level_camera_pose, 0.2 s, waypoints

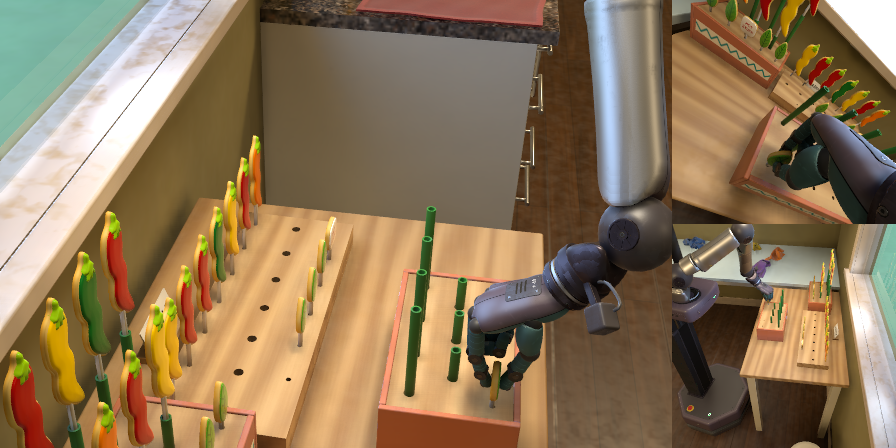R 190 732 785, -2 100 -2, -97 -2 23, 0, tips 15 36 124, 16 55 125, 6 44 68, -10 41 60, -22 40 54. Base. Camera 863, 1 56 83, 100 -2 0
R548683446498600498403498523000t500500500i500500500m500500500r500500500l500500500 B500500500

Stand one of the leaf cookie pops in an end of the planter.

R548683446498600498403498523007t500493500i499507500m500499501r500499501l501500501 B500501500
